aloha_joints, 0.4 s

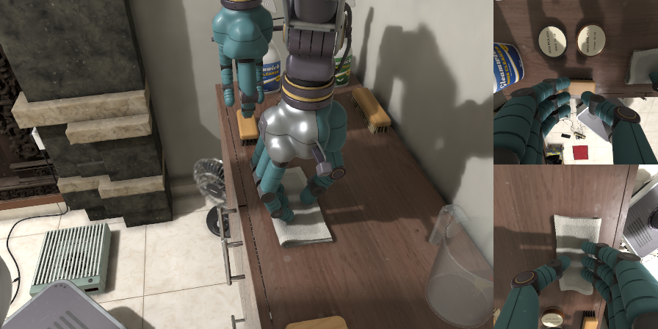R joints 45 49 24 103 -62 39 -115, 595 -445 35, -2 3 -100, -74 68 3, 24, tips 0 -27 232, 37 25 234, 0 25 234, -37 24 235. L joints -47 82 -40 65 29 52 58, 744 -216 96, 1 1 -100, -73 -68 -1, 24, tips 0 27 232, 37 -25 234, 0 -25 234, -37 -25 234. Torso joints 199. Camera 97 -714 631, 58 46 -67, 59 -81 -4
[-0.815, 1.437, -0.693, 1.132, 0.506, 0.916, 1.006, 0.12, 0.000, 0.027, 0.232, 0.037, -0.025, 0.234, 0.000, -0.025, 0.234, -0.037, -0.025, 0.234, 0.785, 0.855, 0.411, 1.799, -1.085, 0.680, -2.003, 0.12, 0.000, -0.027, 0.232, 0.037, 0.025, 0.234, 0.000, 0.025, 0.234, -0.037, 0.024, 0.235, 0.199]

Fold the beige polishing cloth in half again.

[-0.815, 1.437, -0.693, 1.131, 0.506, 0.916, 1.006, 0.12, 0.000, 0.028, 0.232, 0.037, -0.025, 0.234, 0.000, -0.024, 0.234, -0.037, -0.024, 0.234, 0.771, 0.846, 0.386, 1.813, -1.074, 0.656, -1.893, 0.12, 0.000, -0.028, 0.232, 0.037, 0.025, 0.234, 0.000, 0.025, 0.234, -0.037, 0.024, 0.234, 0.199]
